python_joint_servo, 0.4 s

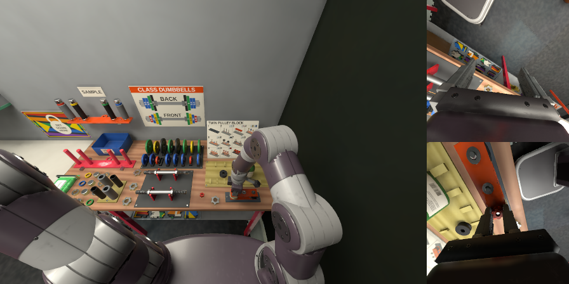R joints -13 20 35 106 0 18 -67, 378 -116 823, 0 0 -100, -98 18 0, 24. L joints 64 3 24 133 0 21 -39, 166 402 903, 0 -1 -100, -42 91 0, 94. Torso joints 660. Base. Camera 23 0 1540, 71 0 -70, 0 -100 0
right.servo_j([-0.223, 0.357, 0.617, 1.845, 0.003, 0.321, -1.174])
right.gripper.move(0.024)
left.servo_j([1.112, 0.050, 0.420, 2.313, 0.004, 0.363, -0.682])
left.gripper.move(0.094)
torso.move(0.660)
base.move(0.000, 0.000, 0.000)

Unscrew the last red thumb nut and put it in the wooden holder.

right.servo_j([-0.224, 0.352, 0.621, 1.843, 0.010, 0.321, -2.054])
right.gripper.move(0.000)
left.servo_j([1.113, 0.050, 0.420, 2.313, 0.005, 0.363, -0.683])
